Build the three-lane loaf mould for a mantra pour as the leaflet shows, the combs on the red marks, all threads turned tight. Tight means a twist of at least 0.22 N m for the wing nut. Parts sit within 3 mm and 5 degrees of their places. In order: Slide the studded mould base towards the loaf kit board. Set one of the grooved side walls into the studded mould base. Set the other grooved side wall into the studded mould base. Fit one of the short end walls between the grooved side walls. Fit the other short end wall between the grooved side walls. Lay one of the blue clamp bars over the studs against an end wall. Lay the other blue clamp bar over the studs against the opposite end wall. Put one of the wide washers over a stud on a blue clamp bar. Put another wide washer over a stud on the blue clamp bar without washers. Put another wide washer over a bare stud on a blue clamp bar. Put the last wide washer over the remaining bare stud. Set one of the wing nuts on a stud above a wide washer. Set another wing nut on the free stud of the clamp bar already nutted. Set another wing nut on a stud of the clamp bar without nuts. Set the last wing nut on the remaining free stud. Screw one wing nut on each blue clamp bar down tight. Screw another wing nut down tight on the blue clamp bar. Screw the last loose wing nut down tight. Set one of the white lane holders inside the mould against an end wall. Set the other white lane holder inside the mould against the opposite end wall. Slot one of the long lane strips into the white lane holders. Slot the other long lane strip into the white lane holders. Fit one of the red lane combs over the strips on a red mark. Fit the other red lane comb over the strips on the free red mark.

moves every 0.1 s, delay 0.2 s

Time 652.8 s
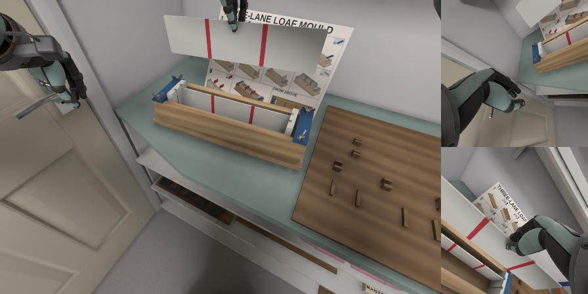C550 R504537366512599510543486589000t512534604i518543606m505544605e549504292 L431554325500600501517500402013t513473604i517448606m504448606e375529264 E500540

Rt507535478i497474484m500487493
hold
hold
hold
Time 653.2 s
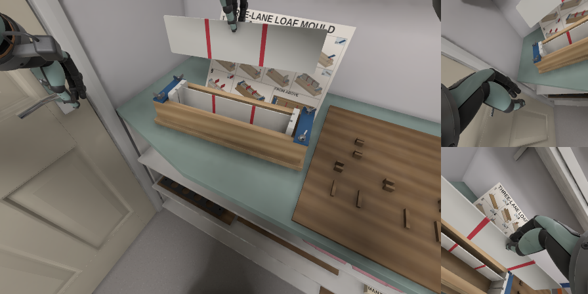C550 R503538365511599510543486589000t513534604i518543606m503544605e546504292 L430554325500600500517500402013t513473604i517448606m504448606e372529263 E500540

hold
hold
R502508498
R501519498
